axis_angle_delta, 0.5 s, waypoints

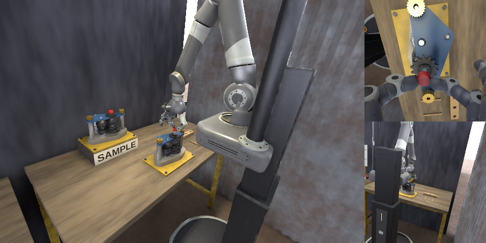R 391 3 199, 0 0 -100, 99 -16 0, 17, tips 0 -23 158, 30 95 176, 0 17 160, -30 103 173. Base. Camera -159 665 589, 56 -74 -37, -77 -63 9

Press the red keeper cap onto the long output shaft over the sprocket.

position: 0.2 0.0 -1.3; rotation: 0.16 0.80 -0.58 0.1; gripper: 0.2; thumb: 0.0 0.6 -0.3; index: 0.0 0.0 0.0; middle: 0.0 -0.7 -0.4; ring: 0.0 0.5 -0.3
base: 0.0 0.0 0.0
